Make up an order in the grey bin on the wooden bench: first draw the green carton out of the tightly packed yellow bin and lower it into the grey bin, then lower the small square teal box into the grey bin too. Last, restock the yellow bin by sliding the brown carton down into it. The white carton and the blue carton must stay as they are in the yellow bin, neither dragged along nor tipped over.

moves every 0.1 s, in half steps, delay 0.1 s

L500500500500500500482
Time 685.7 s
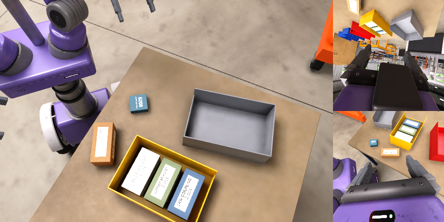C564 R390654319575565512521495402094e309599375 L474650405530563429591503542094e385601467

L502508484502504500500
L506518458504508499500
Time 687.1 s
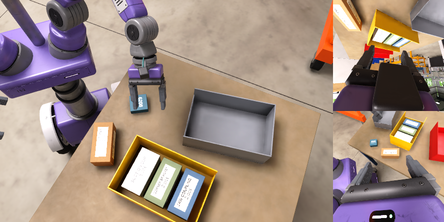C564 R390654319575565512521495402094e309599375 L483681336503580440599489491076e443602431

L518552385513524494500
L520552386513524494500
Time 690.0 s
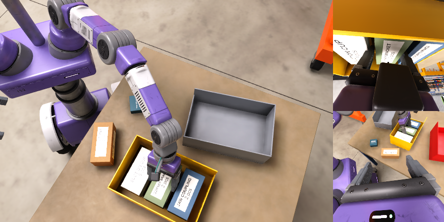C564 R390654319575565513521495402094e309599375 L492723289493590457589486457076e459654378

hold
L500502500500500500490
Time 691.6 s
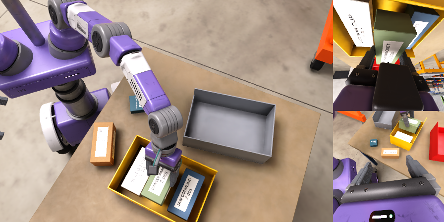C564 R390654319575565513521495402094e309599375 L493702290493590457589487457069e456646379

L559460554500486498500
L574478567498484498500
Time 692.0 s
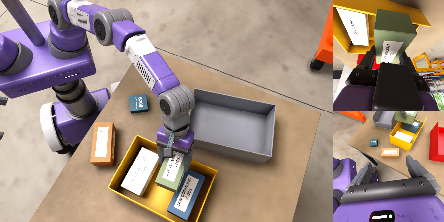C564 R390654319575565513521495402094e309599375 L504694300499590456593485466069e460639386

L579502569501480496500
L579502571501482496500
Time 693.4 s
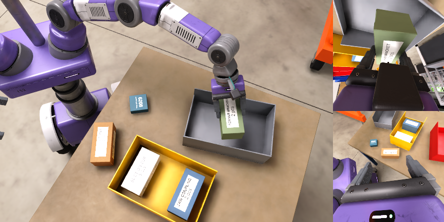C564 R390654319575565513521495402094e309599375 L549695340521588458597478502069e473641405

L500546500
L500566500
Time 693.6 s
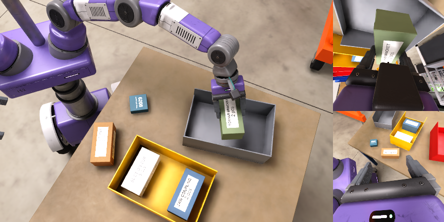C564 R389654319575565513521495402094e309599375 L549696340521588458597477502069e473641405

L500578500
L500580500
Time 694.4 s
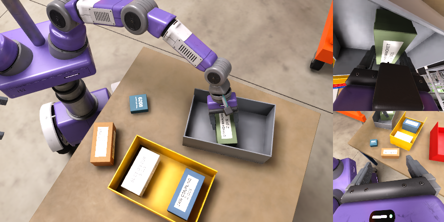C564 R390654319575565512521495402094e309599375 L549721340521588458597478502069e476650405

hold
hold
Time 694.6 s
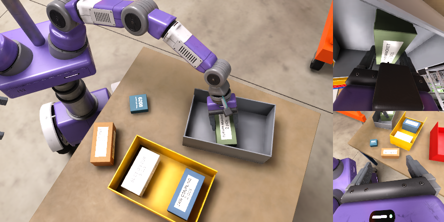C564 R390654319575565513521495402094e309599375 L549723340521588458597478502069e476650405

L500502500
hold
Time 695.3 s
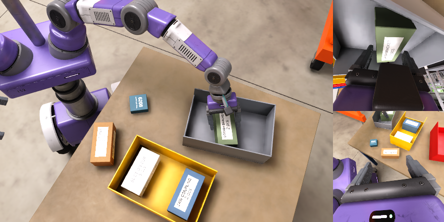C564 R390654319575565513521495402094e309599375 L549719340521588458597477502084e476649405

L489394509502504500510
L457406516511516495500
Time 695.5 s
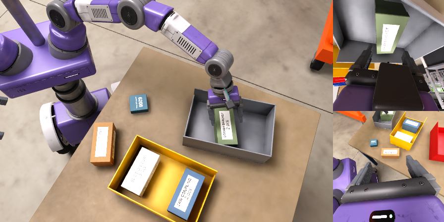C564 R389654319575565513521495402094e309599375 L548708341521588458597477502084e474644405

L422436526519530491500
L397472532526540487500e448402539
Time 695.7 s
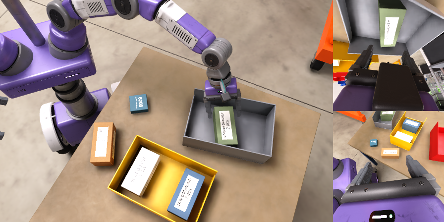C564 R390654319575565513521495402094e309599375 L542699343520590461597475493085e471636407

L384500535532546486500e447416537
L378512536534548484500
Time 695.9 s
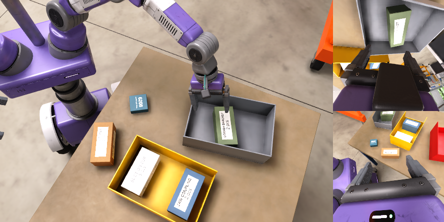C564 R389654319575565513521495402094e309599375 L530696347520593467593472475094e465624412

L378512536532548484500
L378512538532548486500
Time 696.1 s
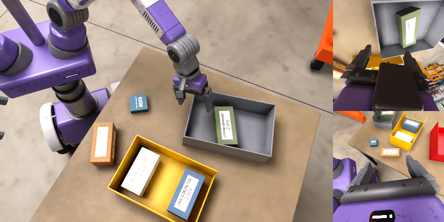C564 R390654319575565513521495402094e309599375 L517698351520595476584470455094e459616415

L378512538534550486500
L380512536534550484500
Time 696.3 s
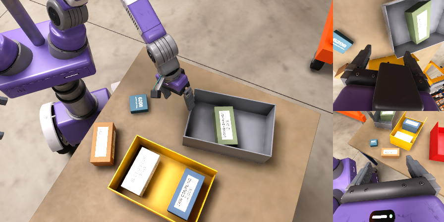C564 R389654319575565513521495402094e309599375 L503699355522596483573472437094e452610418

L380510536532548484500
L380510536534548486500
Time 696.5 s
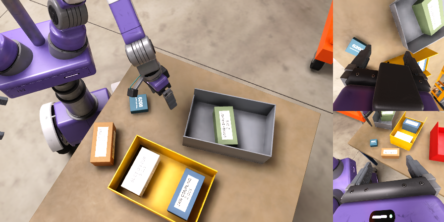C564 R390654319575565513521495402094e309599375 L490700359526596491557477421094e446605421

L382512534534548486500
L390522534532546486500
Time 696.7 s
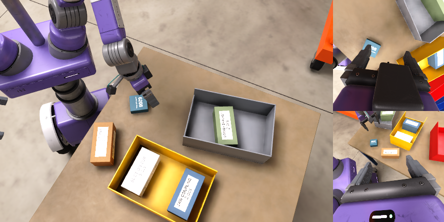C564 R389654319575565513521495402094e309599375 L477701363530595497541485410094e442602423

L405536529528542488500
L440560522519528493500
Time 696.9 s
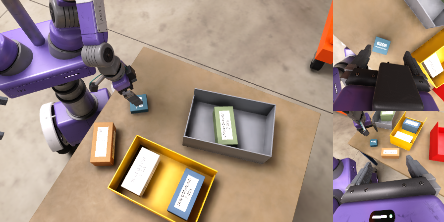C564 R389654319575565513521495402094e309599375 L466703367536593503524494403094e439600423

L476576513511514495500
L499570506
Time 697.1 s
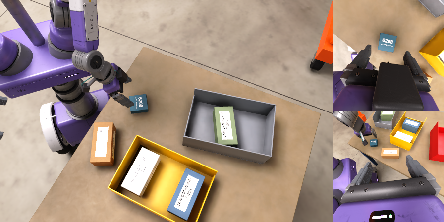C564 R389654319575565512521495402094e309599375 L460711369539592505515499401094e439601419

L506552501
L504528503
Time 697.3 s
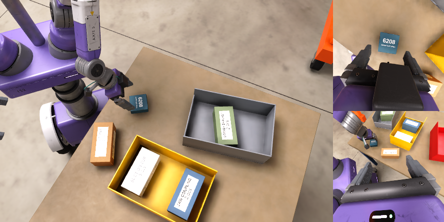C564 R390654319575565513521495402094e309599375 L461718369539592506514500401094e441604413

Le510506499
hold
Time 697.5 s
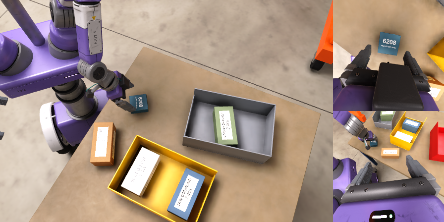C564 R389654319575565512521495402094e309599375 L461720369539592505514500401094e442605410

hold
L508518499
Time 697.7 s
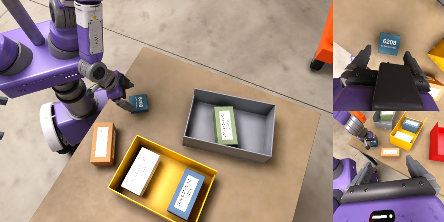C564 R390654319575565512521495402094e309599375 L461720370539592505514500401094e443606411

L516538502
L520546505
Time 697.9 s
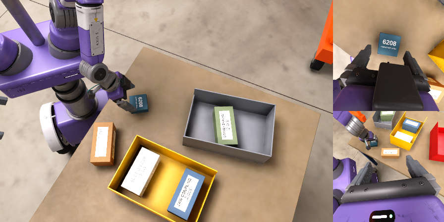C564 R389654319575565512521495402094e309599375 L462723370539592505514500401094e443606409

L522546505
L518540502
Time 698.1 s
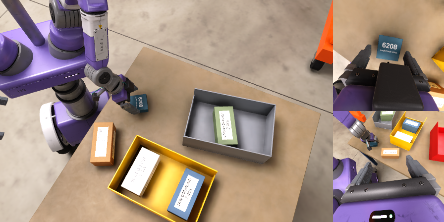C564 R390654319575565512521495402094e309599375 L465728370539592506514500401094e445609406

L512532502
L508518501
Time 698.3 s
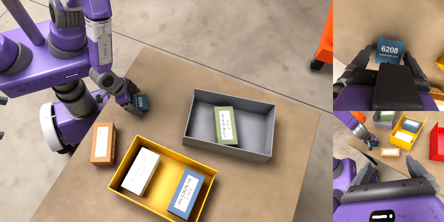C564 R390654319575565512521495402094e309599375 L466732370539592506514500401094e447612403

hold
hold
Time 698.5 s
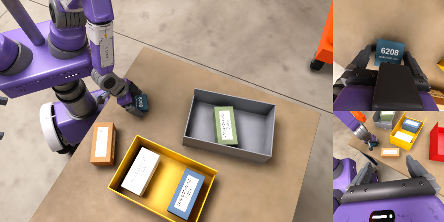C564 R390654319575565512521495402094e309599375 L467734370539592506514500401094e448613402

L500498500500500500460
L500500500500500500460
L500500500500500500460
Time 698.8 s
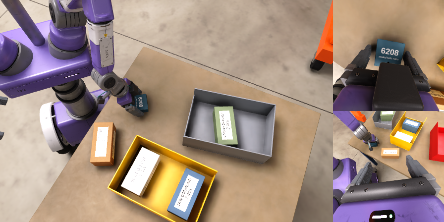C564 R389654319575565512521495402094e309599375 L467734371539592505514500401094e448613402

L498500500500500500460
L500500500500500500460
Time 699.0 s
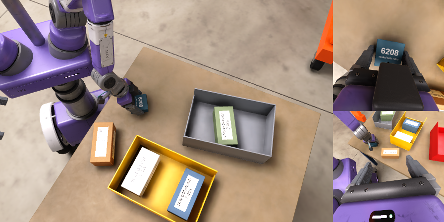C564 R390654319575565513521495402094e309599375 L467734370539592505514500401074e448613402

L500500500500500500490
L500496500500500500490
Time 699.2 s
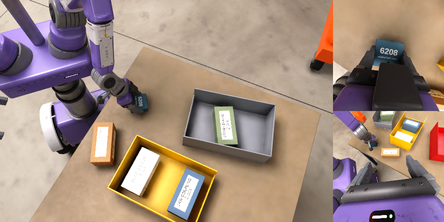C564 R390654319575565513521495402094e309599375 L467734370539592505514500401070e448613402

L500482500500500500490
L500464500
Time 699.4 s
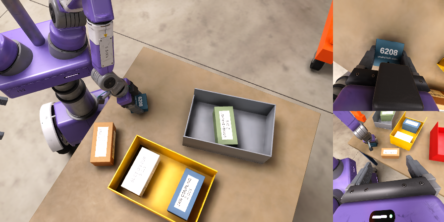C564 R390654319575565513521495402094e309599375 L467734371539592506514500401070e448613402

L500448500
L500440500
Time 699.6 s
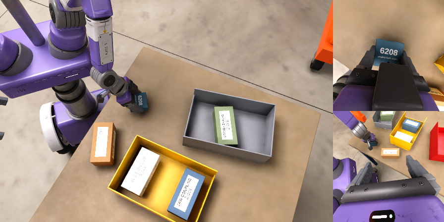C564 R390654319575565513521495402094e309599375 L467730370539592505514500401070e447611405

L498450500
L500466500
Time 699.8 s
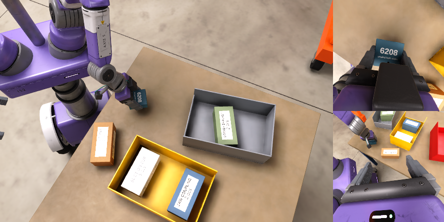C564 R390654319575565513521495402094e309599375 L467723370539592505514500401070e445607410

L500482498
hold
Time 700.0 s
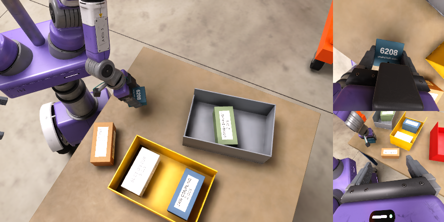C564 R390654319575565513521495402094e309599375 L467719371539592505514500401070e443605413

hold
hold
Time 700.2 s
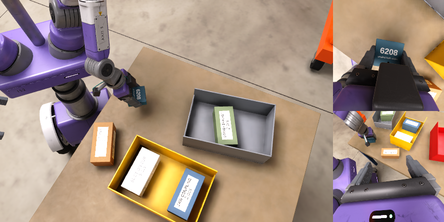C564 R390654319575565513521495402094e309599375 L467719370539592505514500401070e443605413

L502474500
L504448499
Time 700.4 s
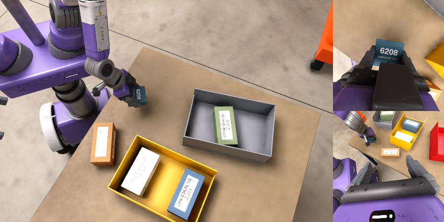C564 R390654319575565513521495402094e309599375 L467718370539592506514500401070e443605413

L519430491500504500500
L541428483500508500500
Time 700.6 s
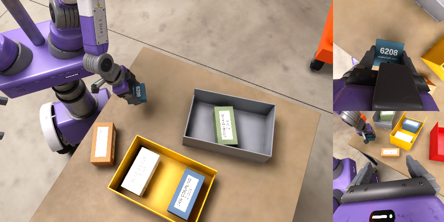C564 R390654319575565513521495402094e309599375 L468711370539592505514500401070e442603417

L567448471500512500500
L584476463500514500500
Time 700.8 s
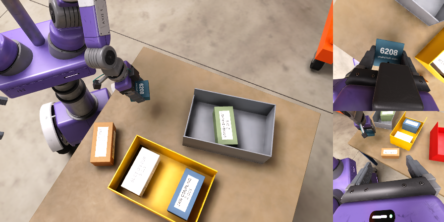C564 R389654319575565512521495402094e309599375 L473703367539592503510499401070e440601422

L592494460500516498500
L592500458500518498500
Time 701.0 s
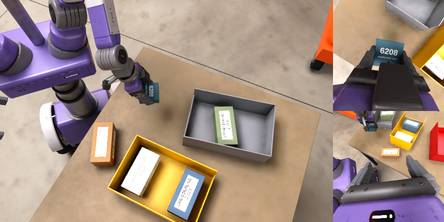C564 R390654319575565512521495402094e309599375 L483702363539592502505500400070e442603421

L592502458500518500500
L592502458500518500500
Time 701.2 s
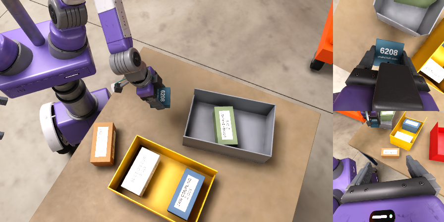C564 R390654319575565512521495402094e309599375 L493702358539592499498500400070e445605417

L594502458500518498500
L592502458498516498500
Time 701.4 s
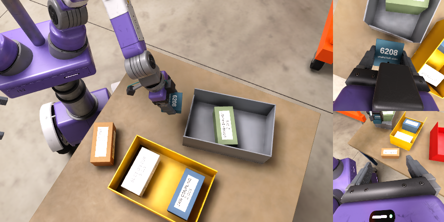C564 R390654319575565512521495402094e309599375 L504702354538592497491501400070e449609413

L590502460498516498500
L586502463500516498500
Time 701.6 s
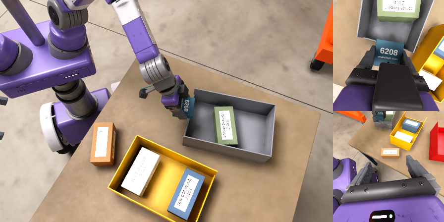C564 R390654319575565512521495402094e309599375 L514703349538592494485500401070e454614410

L569502469500514500500
L545502478498510500500
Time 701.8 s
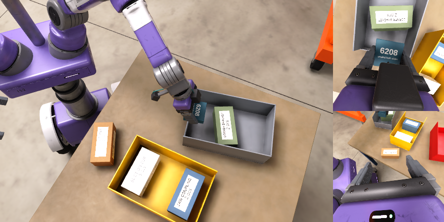C564 R390654319575565512521495402094e309599375 L523703346538592493479501402070e458619407

L524500489
hold
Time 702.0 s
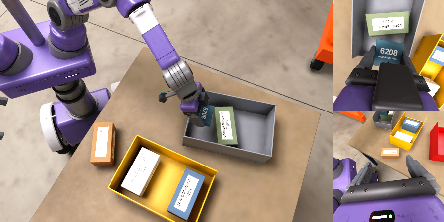C564 R390654319575565512521495402094e309599375 L527703344538592491476500403070e461623405

hold
hold
L500522500
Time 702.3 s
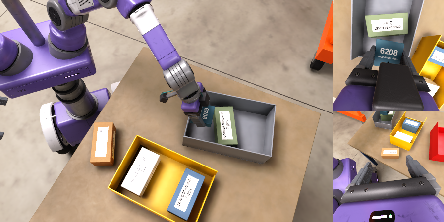C564 R390654319575565512521495402094e309599375 L527703343538592490476500403070e462624405

L500546500e513518494
L500570500e515528490
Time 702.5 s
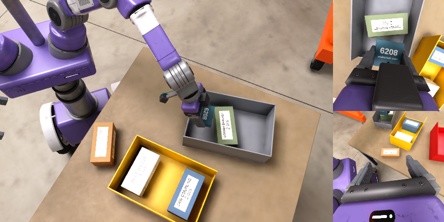C564 R389654319575565512521495402094e309599375 L527705343538592490476500403070e462625404

L500580500e514532484
L498582500e515534480
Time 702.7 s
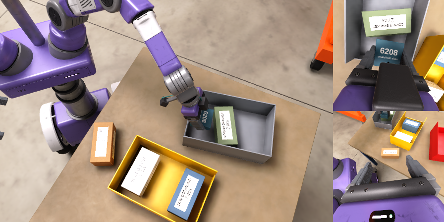C564 R390654319575565512521495402094e309599375 L528713343538592490476500403070e464628403

L498574500
L500556502
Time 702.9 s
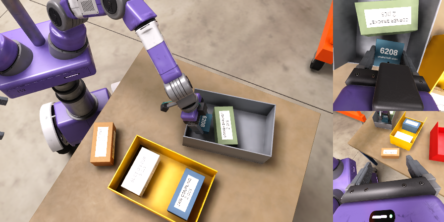C564 R390654319575565512521495402094e309599375 L527722343538592491476500403070e465632401

L500536500
L500522500
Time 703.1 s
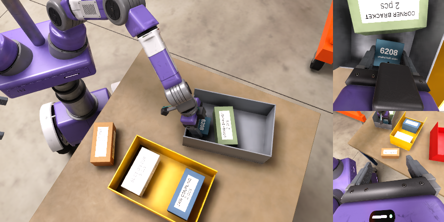C564 R390654319575565512521495402094e309599375 L527729343538592491476500403070e466635399

L500518500500500500517
L500510500
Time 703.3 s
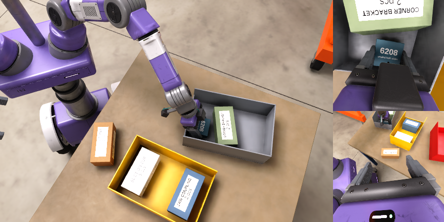C564 R390654319575565512521495402094e309599375 L527732343538592491476500403070e467636398

hold
hold
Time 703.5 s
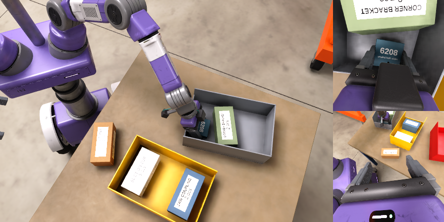C564 R390654319575565513521495402094e309599375 L527733343538592491476500403070e467637398

hold
hold
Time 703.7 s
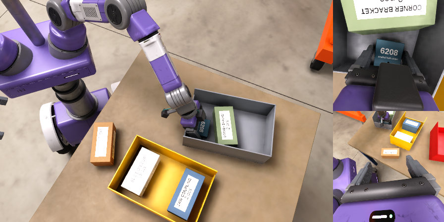C564 R389654319575565513521495402094e309599375 L527733343538592490476500403087e467637398

hold
hold
L498474500
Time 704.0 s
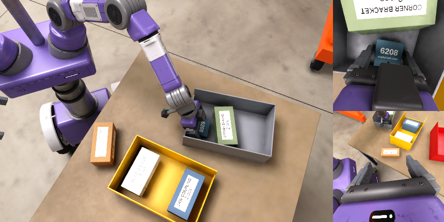C564 R390654319575565513521495402094e309599375 L527733343538592490476500403087e467637398

L498442500
L496412501
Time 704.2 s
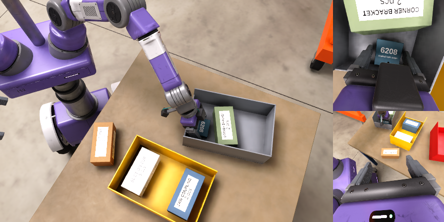C564 R390654319575565513521495402094e309599375 L527729343538592490476500403087e467636399

L492394503
L484384500502504500500
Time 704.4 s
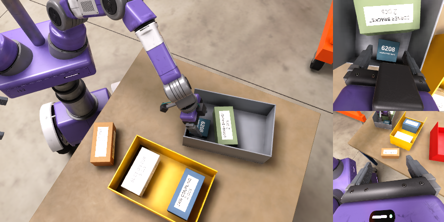C564 R390654319575565513521495402094e309599375 L527718344538592490476500403087e465631401

L472390496502510500503
L439424490502524498500
